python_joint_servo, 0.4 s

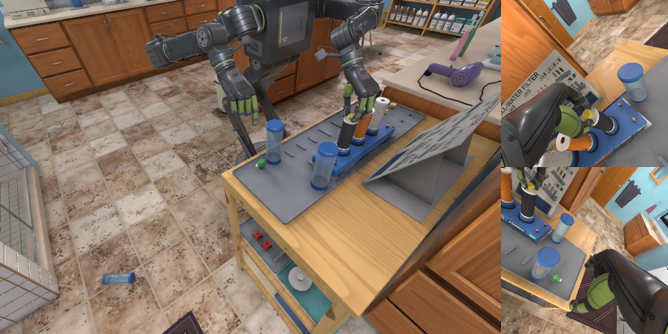R joints 124 107 -107 121 -100 72 -164, 362 -460 995, 1 1 -100, 100 -1 1, 52, tips 15 1 124, 15 92 126, 6 44 75, -10 40 66, -22 39 60. L joints 94 -14 -92 60 59 -72 70, 556 -191 976, 5 -2 -100, -98 18 -5, 17, tips 15 -29 124, 24 -61 126, 6 -60 125, -10 -43 56, -22 -42 51. Torso joints 387. Base. Camera 862 -816 1379, -57 42 -70, 62 78 -3
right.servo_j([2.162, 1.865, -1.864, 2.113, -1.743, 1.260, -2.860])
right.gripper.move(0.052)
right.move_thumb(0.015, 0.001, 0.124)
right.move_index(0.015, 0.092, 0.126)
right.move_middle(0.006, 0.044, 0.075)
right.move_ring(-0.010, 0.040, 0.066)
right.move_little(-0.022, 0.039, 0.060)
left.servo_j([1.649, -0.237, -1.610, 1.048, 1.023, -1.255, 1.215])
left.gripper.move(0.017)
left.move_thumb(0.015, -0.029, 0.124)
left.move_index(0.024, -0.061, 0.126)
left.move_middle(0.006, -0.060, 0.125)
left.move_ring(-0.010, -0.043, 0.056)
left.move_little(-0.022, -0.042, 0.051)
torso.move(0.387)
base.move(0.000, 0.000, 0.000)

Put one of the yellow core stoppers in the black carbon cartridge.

right.servo_j([2.162, 1.864, -1.864, 2.112, -1.743, 1.260, -2.860])
right.move_ring(-0.010, 0.041, 0.065)
left.servo_j([1.645, -0.235, -1.604, 1.041, 1.031, -1.247, 1.199])
left.move_thumb(0.014, -0.028, 0.124)
left.move_index(0.024, -0.062, 0.126)
left.move_middle(0.006, -0.062, 0.125)
left.move_little(-0.021, -0.041, 0.052)
